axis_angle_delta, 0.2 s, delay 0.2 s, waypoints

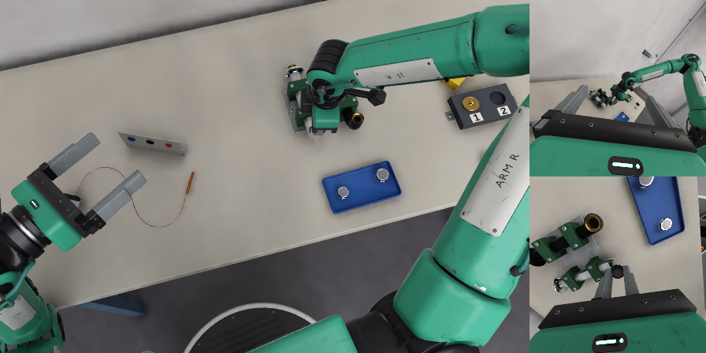R 505 -340 103, 0 0 -100, -92 38 0, 21. L 446 32 388, 42 -91 -9, -83 -42 36, 110. Camera 153 -76 963, 31 -13 -94, -38 -92 0

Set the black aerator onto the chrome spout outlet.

right position: -0.1 -0.1 0.0; rotation: 0.39 0.77 0.50 0.1; gripper: 3.2
left position: 0.0 0.0 0.0
